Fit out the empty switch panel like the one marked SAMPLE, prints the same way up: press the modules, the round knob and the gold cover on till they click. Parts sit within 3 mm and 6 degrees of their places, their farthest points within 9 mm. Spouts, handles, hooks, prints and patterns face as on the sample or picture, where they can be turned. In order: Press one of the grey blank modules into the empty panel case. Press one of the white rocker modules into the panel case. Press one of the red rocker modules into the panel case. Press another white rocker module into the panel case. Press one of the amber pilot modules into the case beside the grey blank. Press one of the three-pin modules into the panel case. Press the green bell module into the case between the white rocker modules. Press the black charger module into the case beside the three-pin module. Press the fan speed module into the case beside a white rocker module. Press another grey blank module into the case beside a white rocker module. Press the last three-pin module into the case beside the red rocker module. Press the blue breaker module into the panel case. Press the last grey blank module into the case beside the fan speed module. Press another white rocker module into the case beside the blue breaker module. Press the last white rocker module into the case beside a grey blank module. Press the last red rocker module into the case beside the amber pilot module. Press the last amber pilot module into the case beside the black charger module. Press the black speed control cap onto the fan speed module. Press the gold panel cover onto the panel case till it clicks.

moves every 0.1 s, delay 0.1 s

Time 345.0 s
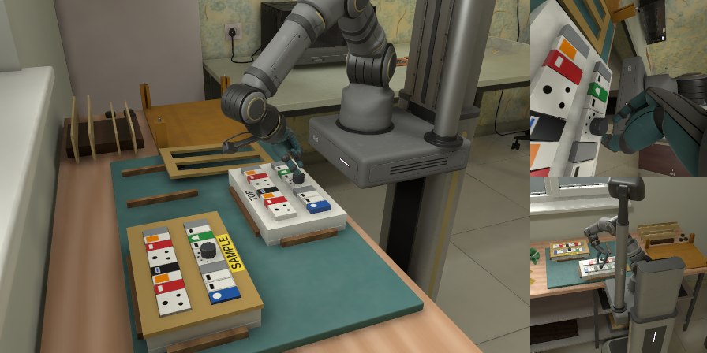C528 R520605463547588492522497597011t513522604i513555606m505537562e543520487

R502499500501485517500t500504500i501494500
R502499500501485518500t500504500i501495500
R502499500500484518500t500504500
R502500500500484518500t500504500
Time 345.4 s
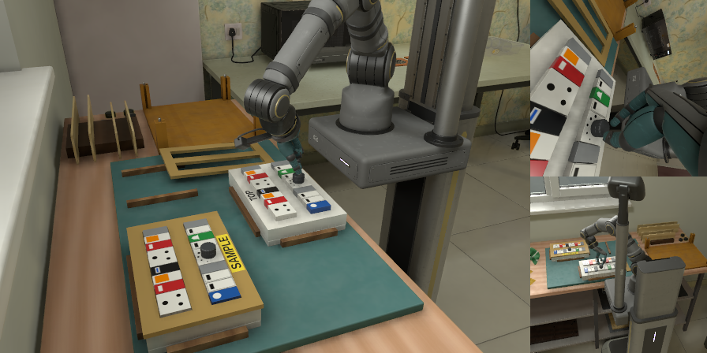C528 R521605463531595499507498600003t513527604i514548606m505537562e550516488

R502500500499484518500t500504500
R502500501498485517500t500503499i500496498
R502499501498487515500t500507498i501492497m500500498
R501499501498489513500t500501500i500501500m500500501
